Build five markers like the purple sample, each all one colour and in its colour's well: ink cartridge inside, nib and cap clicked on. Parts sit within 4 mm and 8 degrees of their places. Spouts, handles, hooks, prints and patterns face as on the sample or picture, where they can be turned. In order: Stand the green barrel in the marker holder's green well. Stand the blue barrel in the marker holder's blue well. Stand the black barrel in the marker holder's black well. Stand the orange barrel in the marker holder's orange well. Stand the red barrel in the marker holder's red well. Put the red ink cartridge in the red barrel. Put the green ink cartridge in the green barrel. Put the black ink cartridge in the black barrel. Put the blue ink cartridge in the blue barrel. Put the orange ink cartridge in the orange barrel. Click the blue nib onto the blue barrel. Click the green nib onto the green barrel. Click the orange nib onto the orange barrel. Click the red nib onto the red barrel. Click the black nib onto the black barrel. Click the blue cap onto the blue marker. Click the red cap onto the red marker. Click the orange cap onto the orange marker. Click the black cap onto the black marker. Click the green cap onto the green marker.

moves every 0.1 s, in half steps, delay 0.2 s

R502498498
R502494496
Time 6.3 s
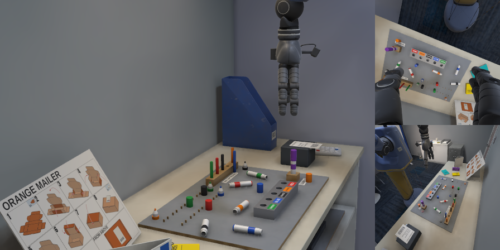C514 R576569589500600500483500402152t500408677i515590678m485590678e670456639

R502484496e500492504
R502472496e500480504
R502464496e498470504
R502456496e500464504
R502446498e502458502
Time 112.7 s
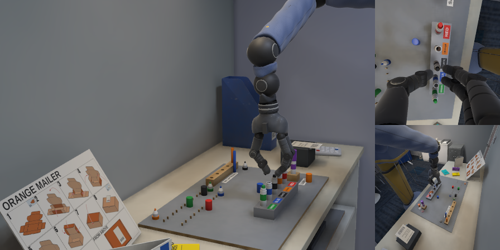C514 R568620607508600497588492454018t500479677i515520678m485520678e621485687

R465424602502520502500e570466536
R462436610502522502500
R460454612502522500500
R460478612502524500500
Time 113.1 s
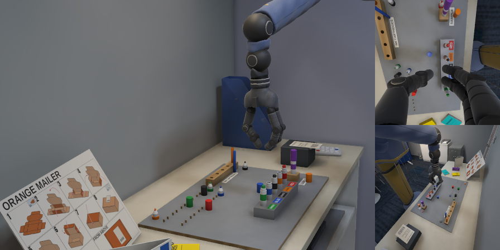C514 R563606623507600497583493444017t500479677i515520678m485520678e632479692

R460500612502524502500e527508513
R460516612502522502500e519512511
R460536612502522502500e506524506
R462560610502524502500e494532502
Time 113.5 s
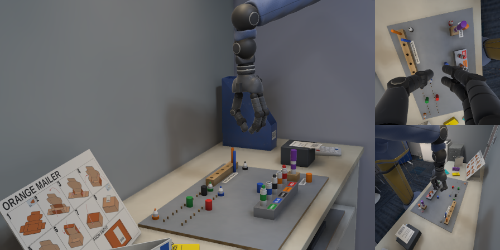C514 R554600649506600496571493430017t500479677i515520678m485520678e641478696

R467574598502520504500e486534497
R474576581504516504500e480540495
R483560553504512502500
R491538522
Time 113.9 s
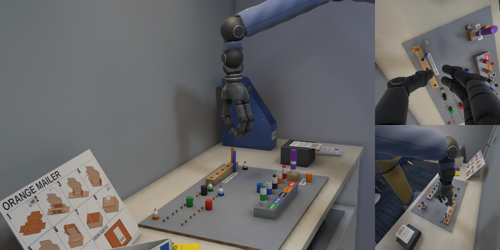C514 R545615675504600494558493419017t500479677i515520678m485520678e640486697

R500520504
hold
hold
hold
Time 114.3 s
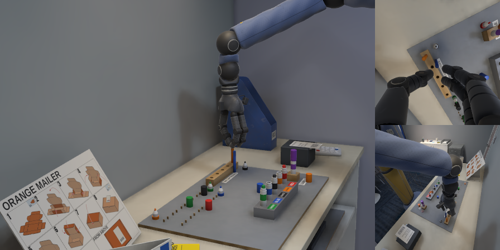C514 R544622681504600495555494416017t500479677i515520678m485520678e639488696

hold
hold
R502508498
R504518498
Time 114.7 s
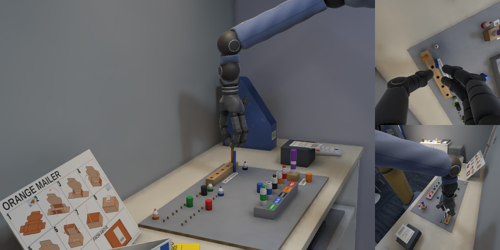C514 R544623681503600496555494417017t500479677i515520678m485520678e639488696

R506524500
R506526500t500502500i500498500m500498500
R502522498t500503499i500497499
R500514496t500503500i500496500m500497500
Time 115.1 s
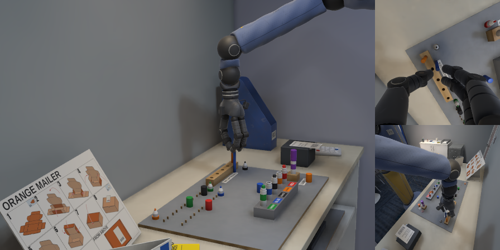C514 R544627681504600496555494416017t500479677i515520678m485520678e638490696

R502508496t500505500i500495500m500496500
Rm500496500
Rt500505500i500495500m500496500
R502496498t500505500i500495500m500496500
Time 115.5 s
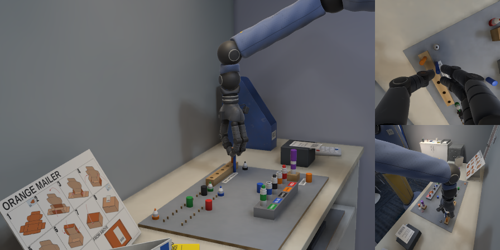C514 R544631681504600496555494417007t500485676i515514678m485516678e637493696

Rt500502500i500498500m500496500
Rt500499500i500500499m500495500
Ri500500499m500495500
Rt500501499i500498499m500499500
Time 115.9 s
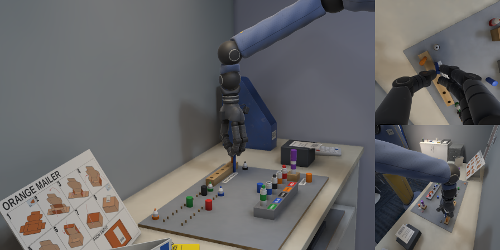C514 R544631681503600496555494417003t500486677i515513679m485511678e637493696

Rt500505498i500496499m500500499
Rt500508497i500494498m500498498
Rt500507498
Ri500494498
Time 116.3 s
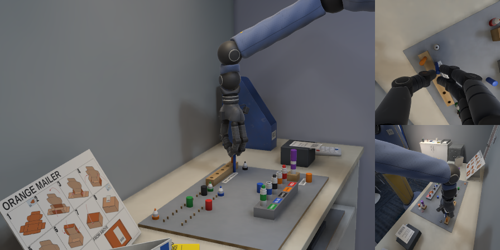C514 R544631681503600496555494417001t500487676i515513678m485509677e637493696

R502494498t500504499
R502486496i500493498
R505472490
R508446470500496500500e504476500
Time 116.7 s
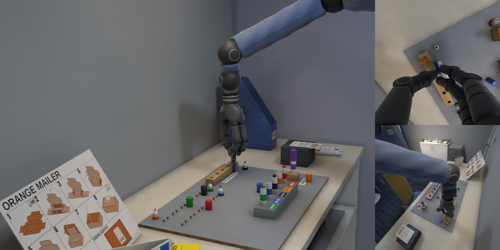C514 R544631681503600496555494417000t500489676i515513678m485507676e637492696

R513426445500492500500e510464503
R518410415500486500500
R524406393500482500500
R524404379500480498500
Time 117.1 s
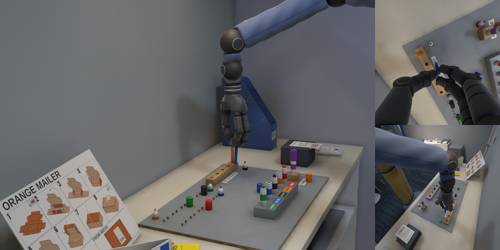C514 R546619673503600496558495419000t500488676i515513679m485507676e640487697

R526406377500480498500e481456485
R525412375500480498500
R526426377500480496500
R526450377498480496500
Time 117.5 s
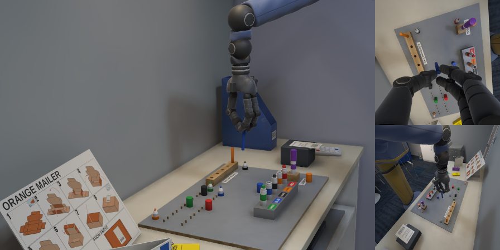C514 R550598648503600497570496428000t500488676i515513679m485507676e640478696

R527472375498480498500e451482471
R527494375498480498500e442486465
R527508375498480498500e434494459
R526530377498480498500
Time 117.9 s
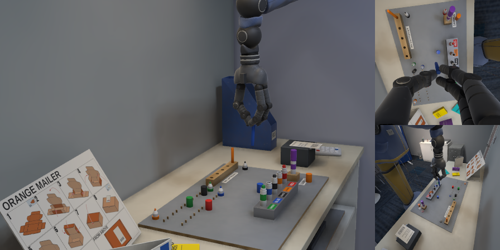C514 R556590618504600498581496441000t500488676i515513679m485507676e628471689

R524546385498482498500
R521558409498486498500
R517560435498490500500e453534472
R510546464498494500500
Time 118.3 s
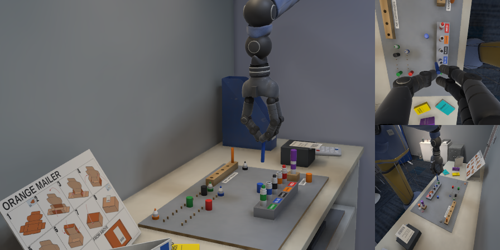C514 R560597597505600499587495451000t500488676i515513679m485507676e615472681

R505528486
R502512496
hold
hold
